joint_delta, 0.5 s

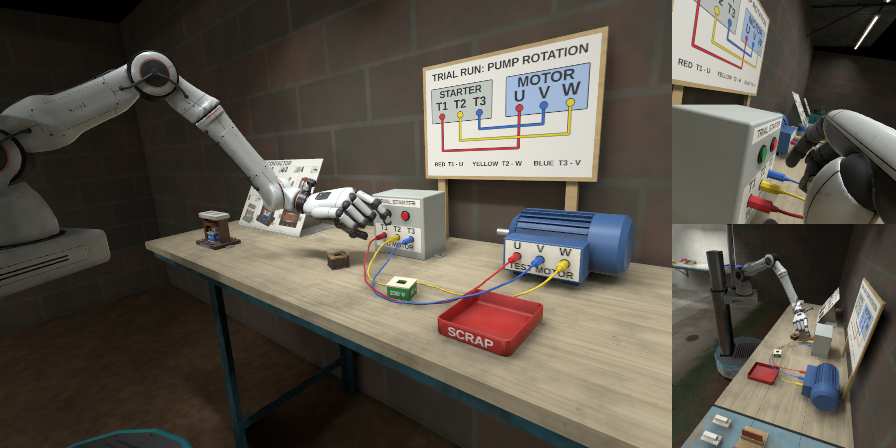R joints 36 58 87 82 -64 12, 592 -612 862, 31 -61 -73, -32 -79 52, 47, tips 22 23 170, 20 122 173, 9 62 105, -14 58 94, -30 56 85. Torso joints 547. Base. Camera -341 -950 1111, 88 42 -22, 42 -91 -8

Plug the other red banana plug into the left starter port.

R499348707465429615494t500501499i501488499m500500499r500500500l500500500 B500500501
